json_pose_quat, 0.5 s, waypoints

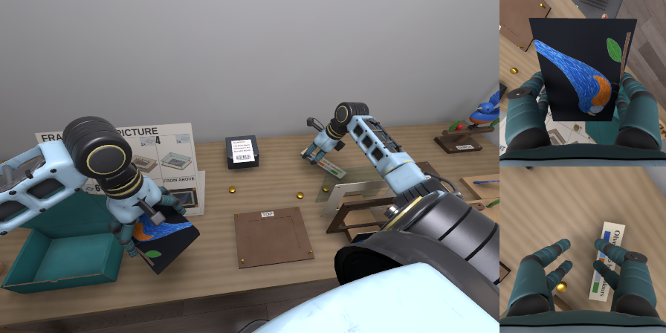R 452 -551 79, 31 11 -95, 33 -94 0, 33, tips 19 -25 131, 19 24 131, -19 24 131, -19 -24 131. L 410 1 227, -2 0 -100, -26 97 0, 103, tips 19 59 132, 19 -60 132, -19 -60 132, -19 59 132. Base. Head -34 49. Camera 118 -47 658, 54 -37 -75, -56 -83 0
{"right": {"position": [0.452, -0.551, 0.079], "rotation": [0.027, -0.973, -0.165, -0.162], "gripper": 0.033, "thumb": [0.019, -0.025, 0.131], "index": [0.019, 0.024, 0.131], "middle": [-0.019, 0.024, 0.131], "ring": [-0.019, -0.024, 0.131]}, "left": {"position": [0.410, 0.001, 0.227], "rotation": [0.011, 0.132, -0.991, -0.001], "gripper": 0.103, "thumb": [0.019, 0.059, 0.132], "index": [0.019, -0.060, 0.132], "middle": [-0.019, -0.060, 0.132], "ring": [-0.019, 0.059, 0.132]}, "base": [0.000, 0.000, 0.000], "head": [-0.600, 0.851]}

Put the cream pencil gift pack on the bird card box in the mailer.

{"right": {"position": [0.433, -0.609, 0.087], "rotation": [0.016, -0.982, -0.090, -0.166], "gripper": 0.061, "thumb": [0.019, -0.039, 0.131], "index": [0.019, 0.039, 0.131], "middle": [-0.019, 0.039, 0.131], "ring": [-0.019, -0.039, 0.131]}, "left": {"position": [0.410, 0.001, 0.228], "gripper": 0.088, "thumb": [0.019, 0.048, 0.135], "index": [0.019, -0.040, 0.136], "middle": [-0.019, -0.040, 0.136], "ring": [-0.019, 0.037, 0.136]}}
